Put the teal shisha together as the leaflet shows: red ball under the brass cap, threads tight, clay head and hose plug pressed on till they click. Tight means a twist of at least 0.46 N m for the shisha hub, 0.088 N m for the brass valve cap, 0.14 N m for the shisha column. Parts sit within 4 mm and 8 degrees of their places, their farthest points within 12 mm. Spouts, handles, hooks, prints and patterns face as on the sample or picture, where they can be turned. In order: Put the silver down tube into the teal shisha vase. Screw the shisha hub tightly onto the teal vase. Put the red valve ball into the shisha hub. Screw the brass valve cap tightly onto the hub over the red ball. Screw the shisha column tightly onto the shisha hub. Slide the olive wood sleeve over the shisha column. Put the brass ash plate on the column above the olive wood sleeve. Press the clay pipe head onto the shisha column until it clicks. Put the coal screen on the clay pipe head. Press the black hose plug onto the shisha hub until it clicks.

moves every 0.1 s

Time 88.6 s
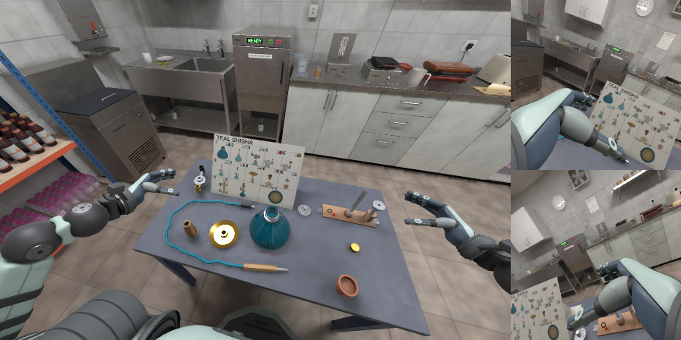C545 R607601316419521554555494584081t513490603i518589604m503590605r489590602e622544231 L439598337584537539543495410081t513510603i518411604m503411605r489410602e386609239 E514545

B503511503
hold
hold
hold
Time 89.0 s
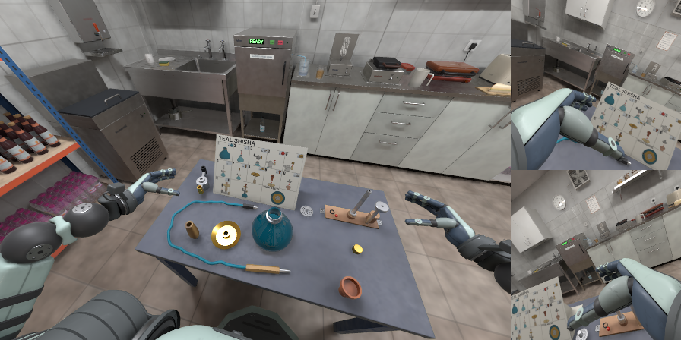C545 R607601316419520554555495584081t513490603i518589604m503590605r489590602e619545233 L439598337584538539543496410081t513510603i518411604m503411605r489410602e383609241 E514545

hold
hold
hold
hold
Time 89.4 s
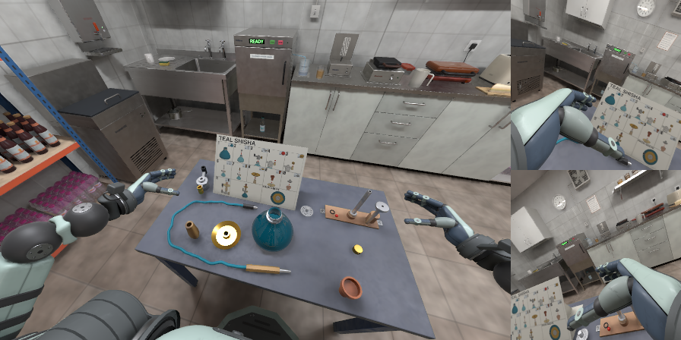C545 R607601316419521554555495584081t513490603i518589604m503590605r489590602e620545233 L439598337584537539544496410081t513510603i518411604m503411605r489410602e384609240 E514545

hold
E497502
E482513
E460530
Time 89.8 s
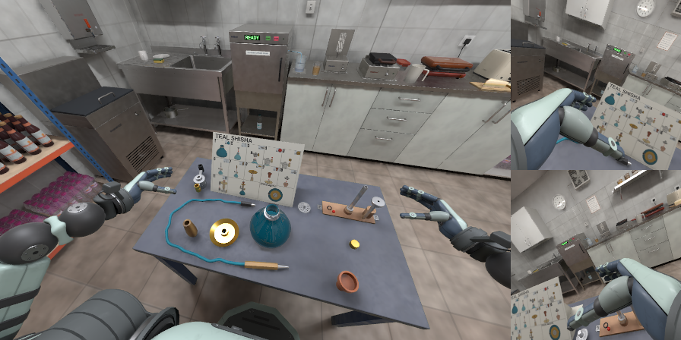C546 R603601320417521551551495586081t513490603i518589604m503590605r489590602e619544238 L435598335583538542547496412081t513510603i518411604m503411605r489410602e384609236 E511547

E446540
E451536
hold
hold
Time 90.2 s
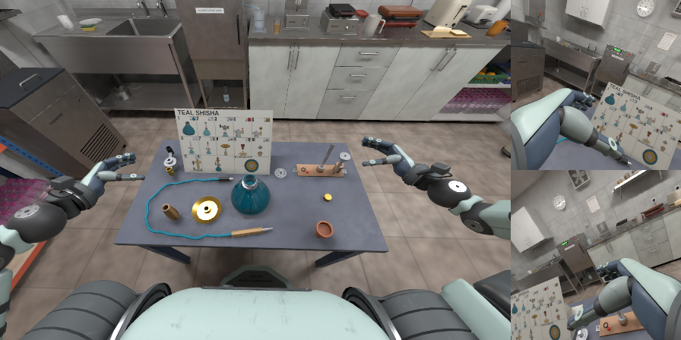C554 R585598340408521534534495594081t513490603i518589604m503590605r489590602e616542262 L416595322573538557563496422081t513510603i518411604m503411605r489410602e385607216 E501555

hold
hold
hold
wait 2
R504505504499500498500
